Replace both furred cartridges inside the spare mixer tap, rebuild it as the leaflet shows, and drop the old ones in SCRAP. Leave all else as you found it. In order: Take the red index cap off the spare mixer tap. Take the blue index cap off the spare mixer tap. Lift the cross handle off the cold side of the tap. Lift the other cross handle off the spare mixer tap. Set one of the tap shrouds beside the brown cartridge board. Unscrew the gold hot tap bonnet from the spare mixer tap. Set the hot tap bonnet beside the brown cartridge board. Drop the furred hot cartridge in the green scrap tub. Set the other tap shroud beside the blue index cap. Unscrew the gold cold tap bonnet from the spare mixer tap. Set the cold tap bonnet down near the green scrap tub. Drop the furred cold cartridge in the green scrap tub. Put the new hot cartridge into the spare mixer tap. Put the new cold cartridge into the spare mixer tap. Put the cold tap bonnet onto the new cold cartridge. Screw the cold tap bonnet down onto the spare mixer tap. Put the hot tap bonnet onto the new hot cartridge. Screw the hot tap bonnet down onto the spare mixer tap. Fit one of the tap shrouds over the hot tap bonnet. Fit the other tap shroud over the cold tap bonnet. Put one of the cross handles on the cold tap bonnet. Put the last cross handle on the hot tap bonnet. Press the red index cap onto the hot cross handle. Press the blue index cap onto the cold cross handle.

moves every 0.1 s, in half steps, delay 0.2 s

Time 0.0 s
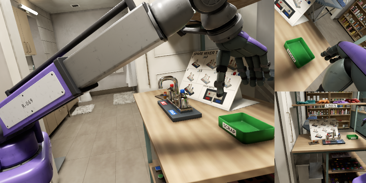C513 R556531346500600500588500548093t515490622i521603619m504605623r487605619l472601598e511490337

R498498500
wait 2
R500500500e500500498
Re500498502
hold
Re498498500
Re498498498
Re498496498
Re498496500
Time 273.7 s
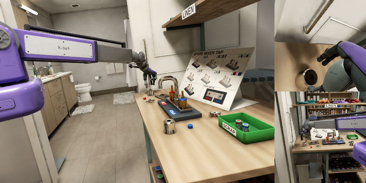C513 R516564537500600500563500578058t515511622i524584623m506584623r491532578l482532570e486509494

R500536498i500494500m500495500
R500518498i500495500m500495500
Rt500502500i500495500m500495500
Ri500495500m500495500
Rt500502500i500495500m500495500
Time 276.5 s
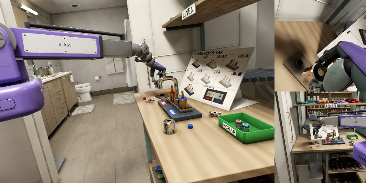C513 R530549499500600500585500552037t515519622i524571623m505571622r492529564l483531556e490495462

R540460392500522500500
R540466392498526500500
R534478407498528500500
R523494432498526498500
R513506462500520500500
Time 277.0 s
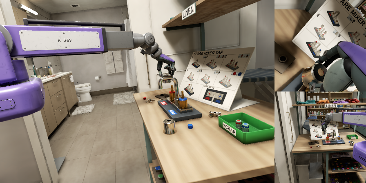C513 R539539473500600500593500536037t515519622i524571623m505571622r492529564l483531556e494488444

hold
R499500496500504500500
hold
hold
hold
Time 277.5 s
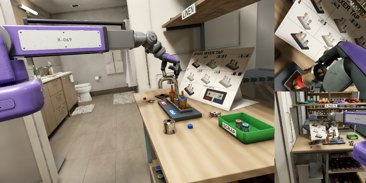C513 R542540466500600500597500525037t515519622i524571623m505571622r492529564l483531556e494489442

R500498498
R500502498
R500510498502500500500
R500522498504500499500
R498538498
R498546498
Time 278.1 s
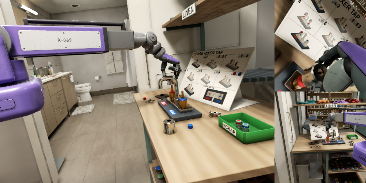C513 R542542466500600501597500525037t515519622i524571623m505571622r492529564l483531556e494490442

R500546498
R500542498
R500538498
R498538498
R500536498
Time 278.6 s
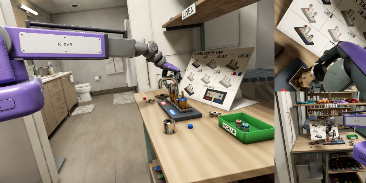C513 R542552466500600502597499524037t515519622i524571623m505571622r492529564l483531556e494498442

R500534498
R500526498
R498514498
hold
R500500498
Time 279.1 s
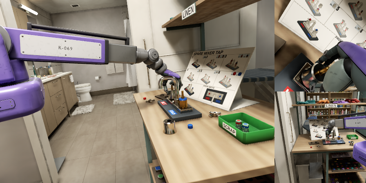C513 R542561466500600502597499525037t515519622i524571623m505571622r492529564l483531556e494506442

R500498498
hold
Rt501517496i499491498m501492498
R500500498t500506499i500497499m500497499r500500499
Rt500499500i500501500m500501500r500500501
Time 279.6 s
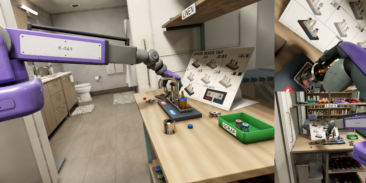C513 R542561466500600502597499525037t515519622i524571623m506571623r492529564l483531556e494506442

Rr499500500
Rt500499500i500501500m500501500r500500499
Ri500501500r500500499
Rt500498500i500503500m500503500
Rt500494500i500508500m500508500r500500503l500499504
Rt500491500i500511500m500511500l499500505
R500494498t500494500r499501509l500499508
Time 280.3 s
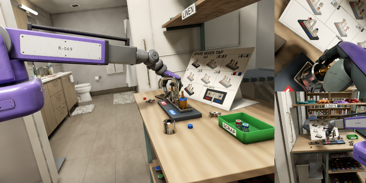C513 R542561466500600502597499525043t515516622i524574623m506574623r492529564l483531556e494507442

R500484498t500499500l500501508
R498462498l500501504
R498438498r500501503l500501502
R500412498m501501500r500501503l500501502
R501392496500498500500r500501503
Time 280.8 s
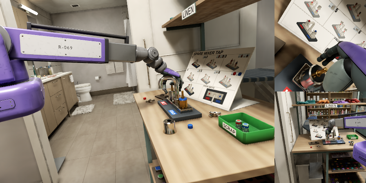C513 R542555466500600502597499524059t515510622i524584623m506584623r492530574l482531565e494501442

R502388486500486500500r500501503l500501505
R504396469500472500500
R506418443500464500500
R505440417500462500500
R500466397500462500500
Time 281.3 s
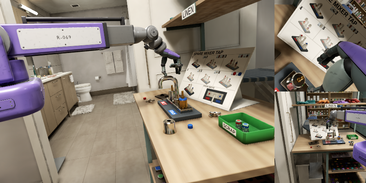C513 R542531461500600502592499539059t515511622i524584623m507585623r492531578l482532570e496481434

R495486386500464500500
R486504383498468500500
R478514384498472500500
R471524387498472500500
R465530392500474500500
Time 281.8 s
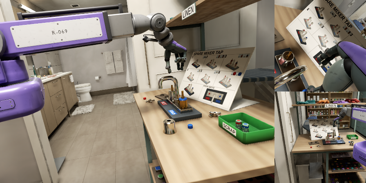C513 R540528435500600501577499563059t515511622i524584623m507585623r492531578l482532570e497479407

R461538394498474500500
R458542399498476500500
R457550403498476500500
R455554409498474500500
R454564417498472500500
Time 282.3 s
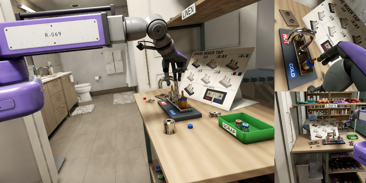C513 R530538409500600501562499578059t515511622i524584623m507585623r492531578l482532570e491487383

R458572427498470500500
R468574446498472500500
R482566468498476500500
R492540487498486500500
hold
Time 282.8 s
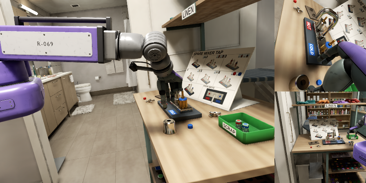C513 R522555394501600500542499591059t515511622i524584623m507585623r492531578l482532570e488500369

hold
R500498500
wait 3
R500500502
hold
hold
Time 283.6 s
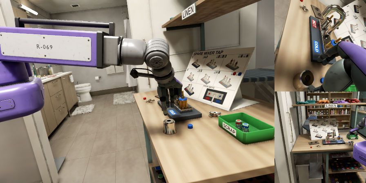C513 R522556393501600500540500591059t515511622i524584623m507585623r492531578l482532570e489502369

hold
R498522498
R498546498
R498560500
R500558500t500501500i500497500m500498500
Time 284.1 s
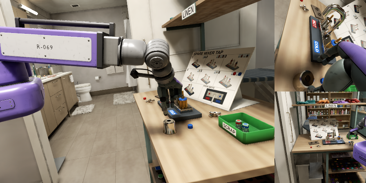C513 R522558394501600500540500591059t515511622i524584623m507585623r492531578l482532570e489503369

R498548500t500505500i500494500m500495500
R500536498
R498520500i500494500m500495500
R500506500i500495500m500495500
Rt500501500i500495500m500495500
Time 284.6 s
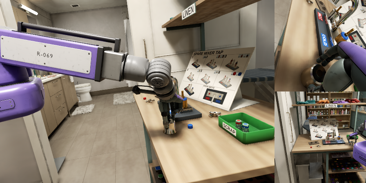C513 R521571394500600500540500591050t515515622i524579623m507580623r492531578l482532570e490514369

Rt500502500i500495500m500495500
Rt500503500i500495500m500495500
Rt500504500i500495500m500495500
Rt500499500i500499500m500495500
Rt500504500i499498500m500499500
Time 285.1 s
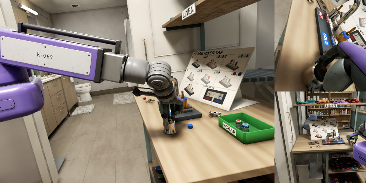C513 R521572394501600500540500591041t515517622i524572623m507574623r492531578l482532570e490514369

Rt501514497i499494499m499495498r500499497l501500498
Rt502523494i499490498m499492497r500499496l501499496
Rt502524493i499488497m499489496r500499496l502499496
Rt502524493i498486497m500488496r500499496l502499496
Rt502523494r500499496l502500496
R500492500r500499496l501499496
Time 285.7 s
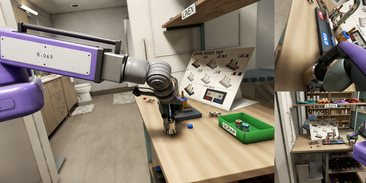C513 R521572394501600500540500591037t515519622i524570623m506571623r492530575l483531566e490514369

R500482500r500499496l501499496
R505466509500504500500r500499496l500499496
R515450524500510500500
R528436543500512500500t501524493r500499496
R538428553500512500500r500499496l500501498
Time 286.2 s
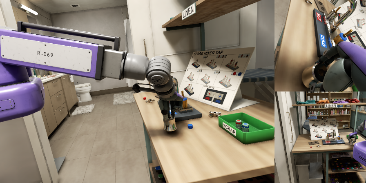C513 R523566396500600500543500590037t515519622i524570623m506571623r492528569l484530559e490509371

R541424563502510500500
R543426567502510500500
R544430571502510500500r500501498
R546434570500512500500
R548440572500512500500
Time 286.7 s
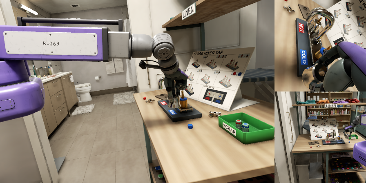C513 R532550409500600500550500586036t514519622i524570623m506571623r492528566l483531557e495498381

R550446574502512500500r500501497
R544466569502512498500
R534492554502514498500
R521508534502512498500
R510508513
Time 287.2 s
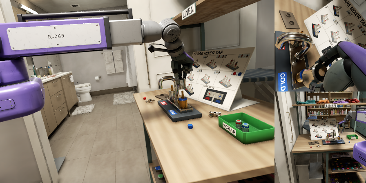C513 R544539427500600500560500580036t514519622i524570623m506571623r493529564l483531557e506487399

hold
R498500498
hold
hold
hold
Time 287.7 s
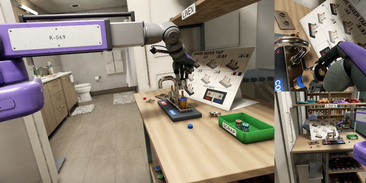C513 R545540429500600500562499578036t514519622i524570623m506571623r493529564l483531557e506489400

R498506498
R498516500
R498532500
R498544498t503524493
R498546498
R500542498
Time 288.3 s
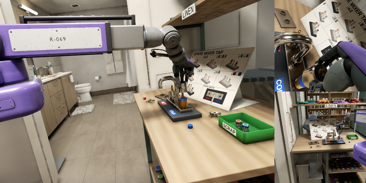C513 R545546429500600500562499578036t514519622i524570623m506571623r493529564l483531557e506494400

R500538500
R500538498
R498536498
R498536498
R498530500
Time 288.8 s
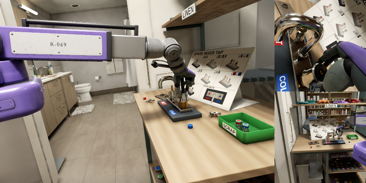C513 R545556429500600500562499578036t515519622i524570623m506571623r493529564l483531557e506502400

R500520500
hold
R500502498
hold
hold
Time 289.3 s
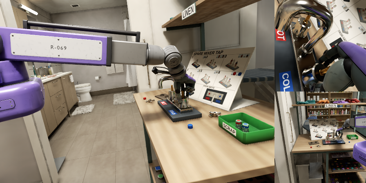C513 R545561429500600500562499578037t515519622i524570623m506571623r493529564l483531557e506506400

hold
Rt501512498i499493499m500494499r500500499
R498500498t500501500i500499500m500500499r500499500l499500500
Rt500499500i500501500m500501500r499500500l500500499
Rr500501500l501500500
Rt500499500i500501500m500501500r500501500l501500500
Ri500501500m500501500
R500498500t500496500i500505500m500505500l500500501
Rt500493500i500510500m500509500r499500503l500500506
R500494500i500511500m500510500r499499507l500499507
R500488498t500497500r499501509l500501507
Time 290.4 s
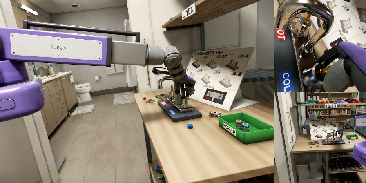C513 R545561429500600500562499578046t515515622i524575623m506576623r493529565l483531557e506506400

R500474498l500501504
R498466498r500502505l500501503
R498472498r500501503l500500502
Rr500501503l500501506
hold
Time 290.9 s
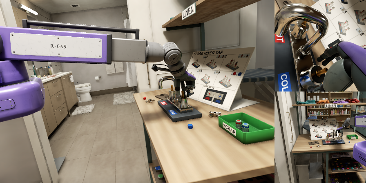C513 R545557429501600500562499578059t515510622i524584623m506584623r492531575l483531565e506502400

hold
hold
Rt501498500i499503499m500496499
Rt500492501i496510499m499484495
Rt500485501i494515497m499464481
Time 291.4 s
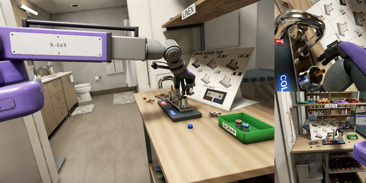C513 R545556429500600500562499578059t515510622i524584623m506584623r492531578l482532570e506502400

Rt500483500i494515496m500462474
Rt500487499i495510497m499472476
Ri498506498m500485481
R498498500i498502499m501492487
Rm501496491
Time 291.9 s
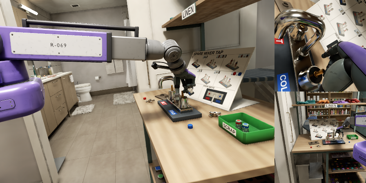C513 R545556429500600500562499578065t515491622i516603619m505540594r492531578l482532570e506502400

R502498498t500502500i499498501m501499497
R522490487500496500500t501505500i500495502
R547486475500490500500t500508500i500493502
R574498462500488500500t500510500i500491503
R588516452500488500500t500511500i500490502
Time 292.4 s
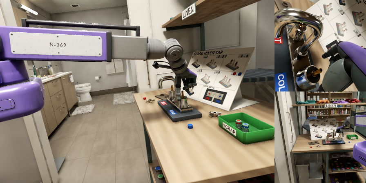C513 R549555427500600500560500580058t515495622i516599620m507536586r492531578l482532570e511501398

R594532449500488500500t500511500i500491502
R590540451500488500500t500511500i500491502
R572544462500490500500t500509500i500492501
R551540471500490500500t500507500i499491501
R526524484t500505500i499490500
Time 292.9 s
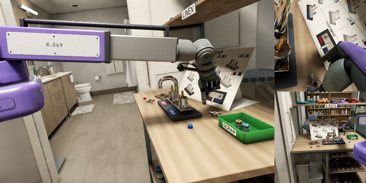C513 R570562416500600500551500586034t515511622i516585623m507536586r492532578l482532570e535508389

R509508493t500504500i500490500
Rt500505500i500493500
Rt500506500
R498498500t500498500i500496500
Rt500506498i501489498m500499498r500499497l500500499
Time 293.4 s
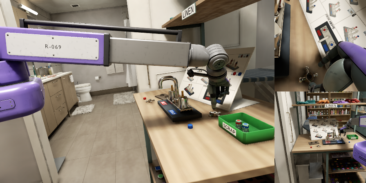C513 R574566414500600500549500587020t515519622i515572623m507536586r492532578l482532570e539511386

R498502500t500498500i500501500m500500501r499500500l500500501
R498516500t500502500i500504500
R498532500t500504501i499505501r500500501
R500542498498498500500i500499500
R500542498t500504499i500495499m500500499r500500499
